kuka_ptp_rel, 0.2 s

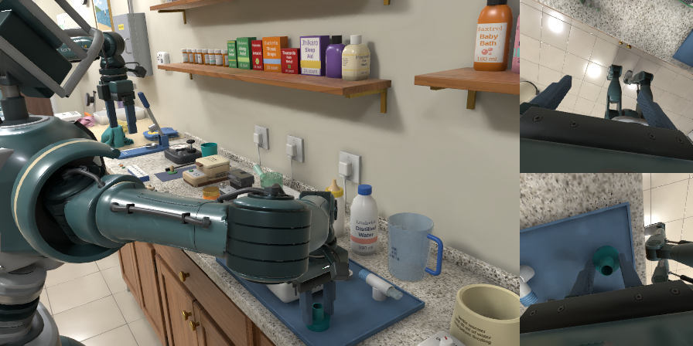R joints 109 76 -127 114 -93 73 -45, 376 -373 35, -1 -1 -100, -99 15 1, 40. L joints -14 125 43 119 -48 93 -132, 321 266 317, 0 0 -100, 0 -100 0, 110. Torso joints 342. Base. Camera -127 -842 547, 60 73 -32, 76 -65 -6

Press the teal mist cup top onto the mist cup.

R: PTP_REL {A1 -0.22, A2 -0.13, A3 -0.06, A4 -0.21, A5 -0.02, A6 -0.26, A7 -0.08}
R: GRIP(39.8)
L: PTP_REL {A1 -0.12, A2 0.16, A3 0.03, A4 -0.10, A5 0.03, A6 -0.06, A7 -0.02}
